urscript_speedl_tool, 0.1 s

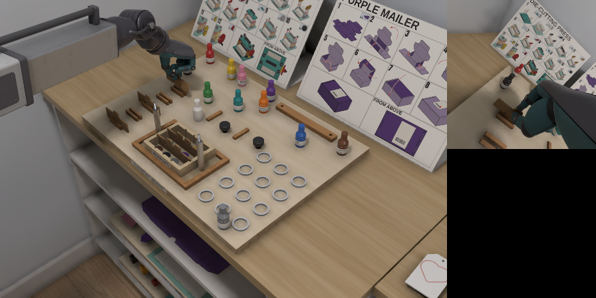R -145 789 1179, 1 100 -1, 74 0 68, 0, tips 22 42 121, 21 57 122, 5 29 74, -9 31 82, -18 33 72. Base. Camera 868, -2 67 75, 100 3 0

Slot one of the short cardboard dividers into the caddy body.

speedl(in_tool([-0.008, -0.005, -0.137, 0.00, -0.02, -0.62]), a=5)
rq_move(255)
set_thumb([0.000, 0.000, 0.000])
set_index([0.000, 0.000, 0.000])
set_middle([0.000, 0.000, 0.000])
set_ring([0.000, 0.000, 0.000])
set_little([0.000, 0.000, 0.000])
set_base([0.000, 0.000, 0.00])
